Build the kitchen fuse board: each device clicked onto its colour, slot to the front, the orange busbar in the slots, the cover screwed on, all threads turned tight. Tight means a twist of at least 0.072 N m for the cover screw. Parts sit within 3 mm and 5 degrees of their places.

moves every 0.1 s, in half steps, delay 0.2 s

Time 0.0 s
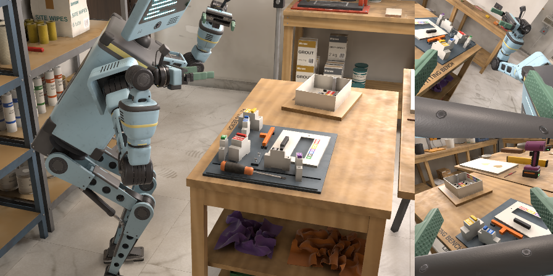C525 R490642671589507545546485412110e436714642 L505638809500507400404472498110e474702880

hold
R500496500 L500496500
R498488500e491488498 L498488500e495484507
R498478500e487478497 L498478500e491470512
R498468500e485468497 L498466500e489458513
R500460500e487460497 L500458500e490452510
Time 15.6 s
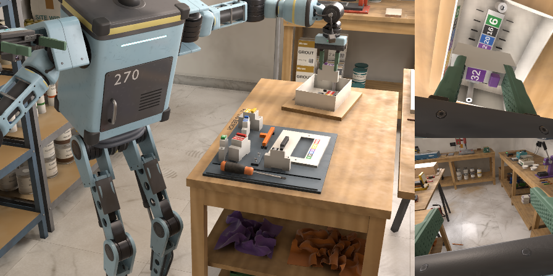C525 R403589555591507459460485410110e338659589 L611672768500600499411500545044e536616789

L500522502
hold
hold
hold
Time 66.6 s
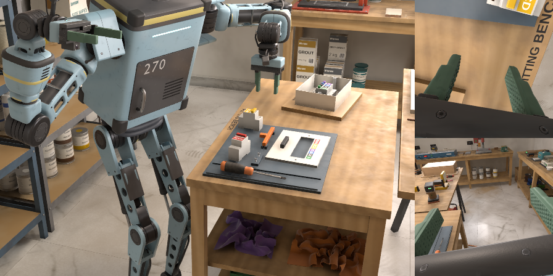C525 R434589579594507467468485406110e366659607 L543679720500600500409500542057e568627790

L459528456
L481530480
L492520494
hold
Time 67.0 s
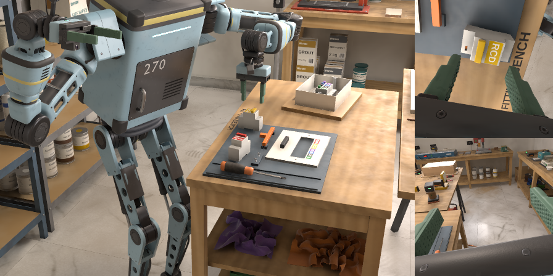C525 R434589579594507467468485406110e366659607 L532684708500600500409500541057e571633774

L500500500500502500500
hold
hold
L502514502
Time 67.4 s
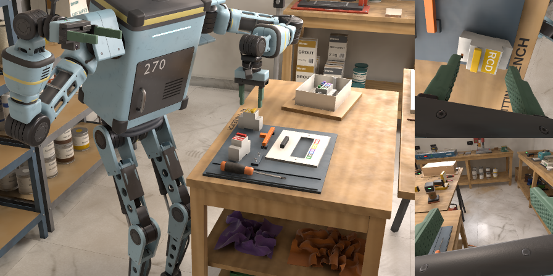C525 R434589579594507467468485406110e366659607 L532685708500600500409500542057e571633774

L500528502500498500500
L500536502
L500534500e499508504
L500532500
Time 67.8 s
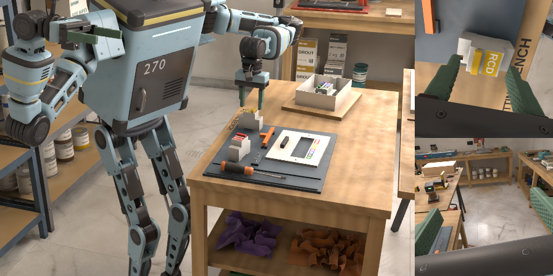C525 R434589579594507467468485406110e366659607 L532689708500600500409500541057e570636775

L500526500
L500516500
hold
hold
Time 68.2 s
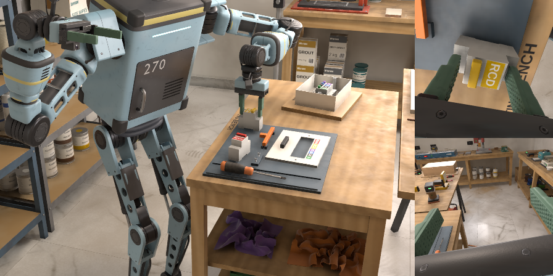C525 R434589579594507467468485406110e366659607 L532696708500600500409500541057e570637775

L500500500500500500460
L500500500500500500460
L500500500500500500460
L500500500500500500490
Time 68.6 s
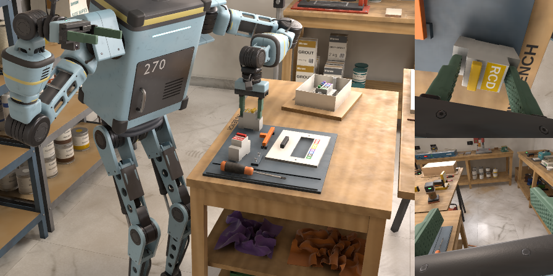C525 R434589579594507467468485406110e366659607 L532696708500600500409500541044e570637775

L500500500500500500490
L500500500500500500490
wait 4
L500476500
L500452500
L500422500
L500406502
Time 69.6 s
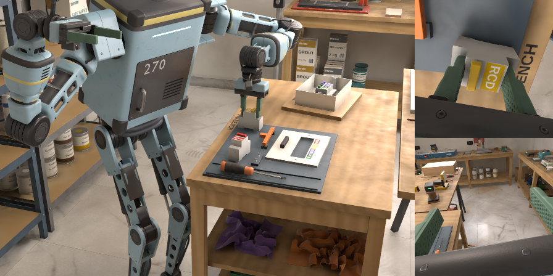C525 R434589579594507467468485406110e366659607 L532691708500600500409500541044e570635775

L508404508500492500500
L518420514500482500500
L528450522500472500500
L533480527500464500500
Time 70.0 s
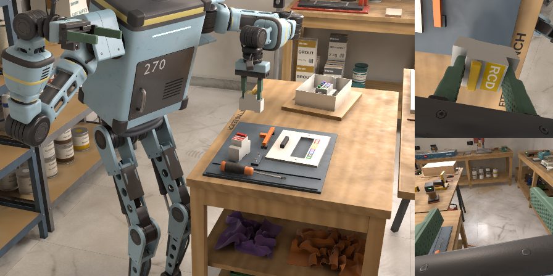C525 R434589579594507467468485406110e366659607 L534672710500600500407500536044e571627776

L535496529500462500500e490486554
L535498529500462500500
L537498528500462500500
L538500530500462500500
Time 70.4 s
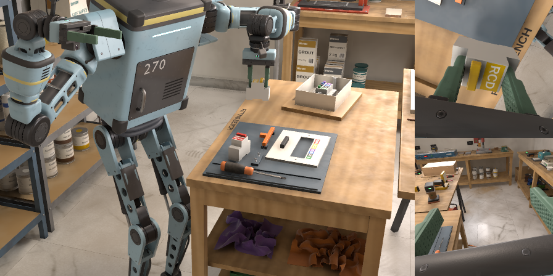C525 R434589579594507467468485406110e366659607 L540669715500600500401500513044e569623787

L536500531500462500500
L535498529500462500500
L535498529500462500500
L535500529500462500500
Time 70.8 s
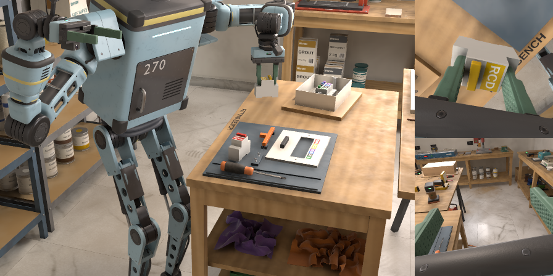C525 R434589579594507467468485406110e366659607 L548669721500600500401500484044e565622797

L535500529500462500500
L535500529500462500500
L536498531500462500500
L536498531500464500500
